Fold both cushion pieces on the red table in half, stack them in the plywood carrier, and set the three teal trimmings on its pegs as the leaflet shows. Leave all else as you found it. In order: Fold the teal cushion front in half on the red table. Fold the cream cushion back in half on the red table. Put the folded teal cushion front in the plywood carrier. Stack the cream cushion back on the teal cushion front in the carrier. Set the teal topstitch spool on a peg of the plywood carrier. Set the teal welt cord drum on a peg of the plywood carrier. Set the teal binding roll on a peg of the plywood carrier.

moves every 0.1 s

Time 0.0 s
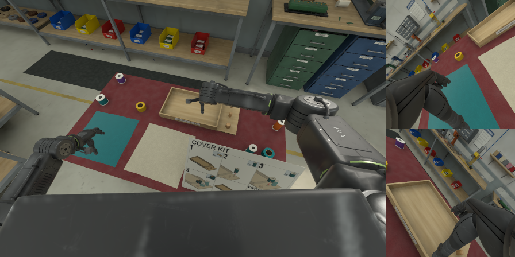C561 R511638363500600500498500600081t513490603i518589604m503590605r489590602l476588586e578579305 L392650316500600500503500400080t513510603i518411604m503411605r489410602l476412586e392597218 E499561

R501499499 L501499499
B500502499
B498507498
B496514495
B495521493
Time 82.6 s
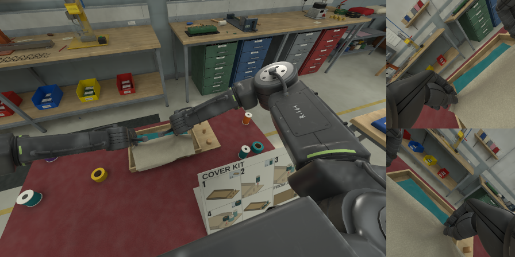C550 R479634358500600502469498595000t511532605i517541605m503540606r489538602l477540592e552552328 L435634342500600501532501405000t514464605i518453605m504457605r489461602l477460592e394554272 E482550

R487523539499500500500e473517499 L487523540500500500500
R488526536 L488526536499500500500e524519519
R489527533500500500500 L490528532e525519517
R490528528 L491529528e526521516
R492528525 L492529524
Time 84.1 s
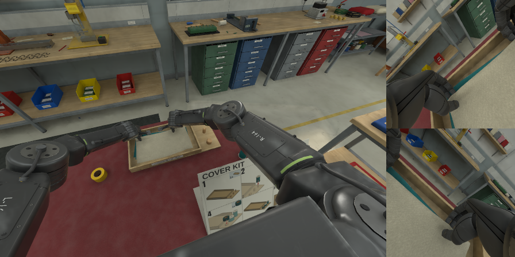C550 R470659382500600500469500595014t513526604i518553605m504553605r489550602l476554592e529576321 L427659367500600500531500405013t513473604i518447605m504447605r489447602l476447592e416574283 E482550

hold
Ri500499500
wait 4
R501498498 L501499498
hold
hold
hold
R501489499t500498500i500502500m500502500r500502500l500503500 L500490499t500502500i500498500m500498500r500497500l500498500
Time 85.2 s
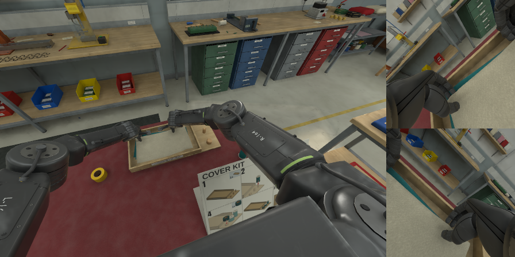C550 R470659382500600500469500595015t513525605i518553605m503553605r490553602l477555591e530576321 L427659367499600500532500405015t513475604i518447605m504447605r489447602l477445592e416574283 E482550

R501479500 L500480501t500504500i500496500m500496500r500496500l500496500
R501469498t500496500i500504500m500504500r500504500l500504500 L500470499r500496500
R503462495t500498500i500502500m500501500r500502500l500501500 L502465494t500503500i500497500m500497500r500497500l500497500
R507454486501500501500t500496500i500504500m500504500r500504500l500504500e527465513 L505457484501502500500t500503500i500497500m500497500r500497500l500497500e474467493
R514447479502500501500t500498500i500502500m500501500r500502500l500502500e536458513 L507454472502504500500t500503500i500497500m500497500r500497500l500497500e467463487
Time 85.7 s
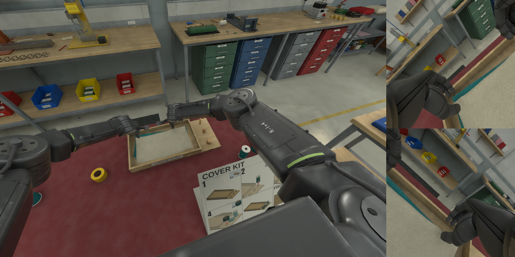C550 R471647381500600501469499595022t513522605i518557605m503557605r490557602l477559591e536566325 L427648365499600501531501405024t513479604i518442605m503442605r489442602l477440592e409565282 E482550

R526446475t500493500i500507500m500507500r500507500l500507500 L510463458504509500500t500507500i500493500m500493500r501493500l500493500e461469478
R536449473502500500500t500499500i500501500m500501500r500501500l500501500 L512478446505515500500t500503500i500497500m500497500r501497500l500497500e459481470
R545453474502500501500t500494500i500506500m500506500r500506500l500505500 L513492441506519500500t500507500i500493500m500493500r500493500l500494500
R549457475502500501500t500499500i500501500m500501500r500501500l500501500 L512500440506522500500t500503500i500498500m500498500r500498500l500498500
R551459475502500501500t500493500i500507500m500507500r500507500l500507500 L512505441505522500500t500508500i500493500m500493500r500493500l500493500
